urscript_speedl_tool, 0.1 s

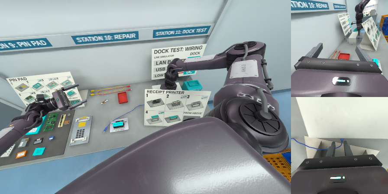R 170 651 463, 0 100 0, 96 0 26, 27. L -396 476 350, 81 7 59, 55 28 -79, 110. Base. Camera 753, 0 83 56, 100 0 0

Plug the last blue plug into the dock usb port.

speedl(in_tool([0.062, -0.116, -0.230, 0.01, 0.01, -0.55]), a=5) # right
rq_move(184) # right
speedl(in_tool([0.000, 0.000, 0.000, 0.00, 0.00, 0.00]), a=5) # left
rq_move(0) # left
set_base([0.000, 0.000, 0.00])
